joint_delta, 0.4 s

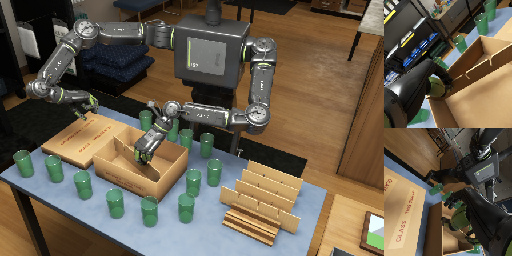R joints 108 48 -139 57 -27 111 19, 431 -379 210, -13 34 -93, -88 40 26, 30, tips 15 25 124, 24 69 125, 6 69 125, -10 40 66, -21 39 59. L joints 67 11 -80 92 36 -67 56, 521 -103 130, 3 -8 -100, -88 47 -6, 0, tips 14 -39 124, 23 -53 125, 6 -52 125, -10 -43 55, -22 -42 51. Torso joints 464. Base. Camera 1361 344 981, -77 -24 -60, -32 95 3

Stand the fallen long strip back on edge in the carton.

R498500500499500500499501t500500500i500500500m500500499r500500500l500500499 L469498475473465543510500t501489496i499505498m500506497r500500500l500500500 T501 B500500500
